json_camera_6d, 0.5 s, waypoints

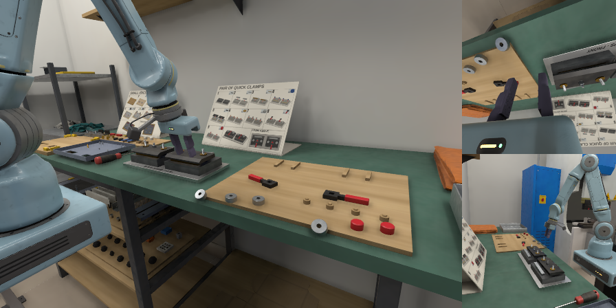R -129 -11 613, 21 87 45, -78 -13 61, 37. Base. Camera 267, -6 -96 -28
{"arm": {"position": [-0.129, -0.011, 0.613], "rotation": [-0.591, 0.473, -0.653, -0.780, -0.130, 0.612], "gripper": 0.037}, "base": [0.000, 0.000, 0.000]}

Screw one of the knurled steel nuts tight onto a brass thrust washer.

{"arm": {"position": [-0.093, 0.060, 0.582], "rotation": [-0.590, 0.499, -0.634, -0.774, -0.128, 0.620], "gripper": 0.037}, "base": [0.000, 0.000, 0.000]}
